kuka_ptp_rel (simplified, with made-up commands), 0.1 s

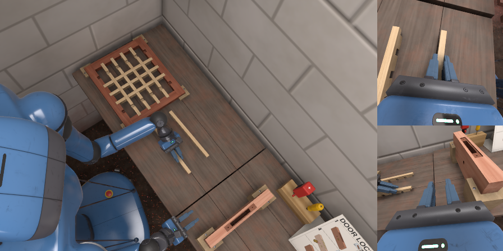R joints 6 -35 135 31 -37 147, 425 -179 146, 90 23 -37, 24 -97 0, 28. L joints 5 0 101 44 -91 105, 478 95 32, 19 -68 -71, -96 -26 0, 15. Torso joints 613. Base. Camera 269 -216 1482, 20 29 -94, 92 -37 9

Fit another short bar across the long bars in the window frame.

L: PTP_REL {A1 0.06, A2 0.26, A3 2.79, A4 0.05, A5 -1.86, A6 2.51}
L: GRIP(0.0)
